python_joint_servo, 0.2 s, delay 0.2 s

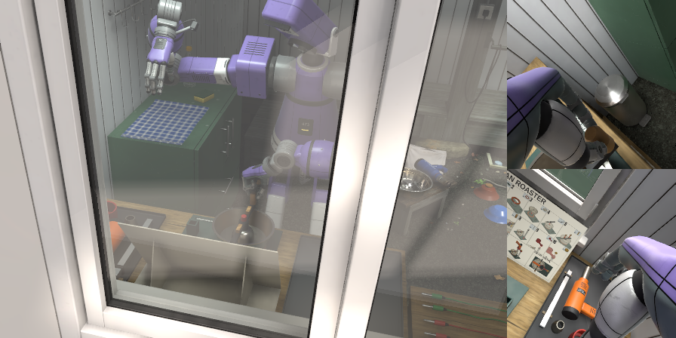R joints -2 78 78 120 95 -111 20, 284 -423 477, 0 0 -100, 100 0 0, 96, tips 15 -12 123, 21 106 124, 4 106 125, -13 107 122. L joints 84 19 -94 111 75 -50 -21, 287 -125 126, 5 -4 -100, 34 94 -2, 7, tips 16 -32 124, 16 -64 125, 7 -45 62, -10 -43 55. Torso joints 493. Base. Camera 1697 146 1087, -84 -16 -51, -22 97 5
right.servo_j([-0.040, 1.369, 1.362, 2.095, 1.659, -1.934, 0.352])
right.gripper.move(0.096)
right.move_thumb(0.015, -0.012, 0.123)
right.move_index(0.021, 0.106, 0.124)
right.move_middle(0.004, 0.106, 0.125)
right.move_ring(-0.013, 0.107, 0.122)
left.servo_j([1.473, 0.325, -1.638, 1.941, 1.306, -0.877, -0.365])
left.gripper.move(0.007)
left.move_thumb(0.016, -0.032, 0.124)
left.move_index(0.016, -0.064, 0.125)
left.move_middle(0.007, -0.045, 0.062)
left.move_ring(-0.010, -0.043, 0.055)
torso.move(0.493)
base.move(0.000, 0.000, 0.000)

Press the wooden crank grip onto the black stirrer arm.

right.servo_j([-0.039, 1.369, 1.363, 2.094, 1.659, -1.935, 0.352])
left.servo_j([1.486, 0.324, -1.619, 1.923, 1.377, -0.897, -0.392])
left.gripper.move(0.000)
left.move_thumb(0.018, -0.062, 0.111)
left.move_index(0.021, -0.032, 0.110)
left.move_ring(-0.010, -0.043, 0.056)
